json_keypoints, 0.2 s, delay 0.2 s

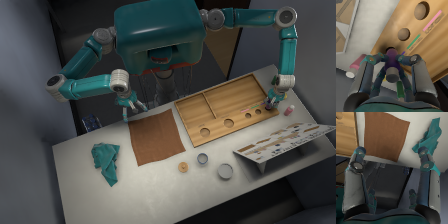R 371 -201 361, 1 1 -100, -43 -90 -1, 126, tips 0 -73 123, 72 0 123, 0 72 123, -72 0 123. L 376 544 103, 0 0 -100, 0 -100 0, 26, tips 0 19 123, 18 0 123, 0 -21 123, -22 0 123. Base. Camera 922 -73 1355, -44 3 -90, 19 98 -6
{"right": {"points": [370.5, -201.5, 480.5, 402.3, -134.6, 361.2, 340.2, -266.8, 359.9], "thumb": [0.0, -72.6, 123.2], "index": [72.5, 0.0, 123.2], "middle": [0.0, 72.5, 123.2], "ring": [-72.4, 0.0, 123.2]}, "left": {"points": [376.4, 544.4, 223.1, 376.3, 521.2, 103.1, 376.3, 567.6, 103.1], "thumb": [0.0, 19.1, 123.0], "index": [18.3, 0.0, 122.9], "middle": [0.0, -20.7, 123.0], "ring": [-21.7, 0.0, 122.7]}, "base": [0.0, 0.0, 0.000]}

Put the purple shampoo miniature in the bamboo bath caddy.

{"right": {"points": [370.6, -201.7, 480.5, 402.4, -134.8, 361.2, 340.2, -267.0, 359.9], "thumb": [0.0, -72.5, 123.2], "index": [72.3, 0.0, 123.3], "middle": [0.0, 72.3, 123.3], "ring": [-72.3, 0.0, 123.3]}, "left": {"points": [376.4, 545.9, 221.8, 376.3, 530.3, 101.8, 376.3, 561.7, 101.9], "thumb": [0.0, 0.3, 112.3], "index": [-6.8, 0.0, 107.6], "middle": [0.0, 6.5, 107.6], "ring": [4.3, 0.0, 108.3]}}
